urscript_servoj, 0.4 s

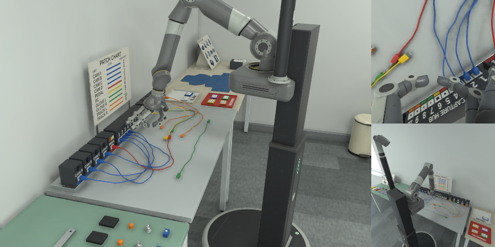R joints -11 54 8 111 -43 6 -11, 564 179 92, 18 11 -98, 41 90 18, 16, tips 0 -21 157, 30 124 157, 0 19 160, -30 125 157. Torso joints 948. Base. Camera -402 1521 820, 45 -80 -40, -87 -50 1
servoj([-0.1888, 0.9450, 0.1444, 1.9340, -0.7421, 0.0972, -0.1860])
rq_move(228)
set_thumb([0.000, -0.021, 0.157])
set_index([0.030, 0.124, 0.157])
set_middle([0.000, 0.019, 0.160])
set_ring([-0.030, 0.125, 0.157])
set_torso([0.948])
set_base([0.000, 0.000, 0.0000])

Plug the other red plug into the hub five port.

servoj([-0.4783, 0.9322, -0.0972, 2.0491, -0.4463, 0.0507, 0.2887])
rq_move(227)
set_thumb([0.000, -0.022, 0.158])
set_index([0.030, 0.124, 0.158])
set_middle([0.000, 0.018, 0.160])
set_ring([-0.030, 0.124, 0.158])
set_base([0.000, 0.000, 0.0003])
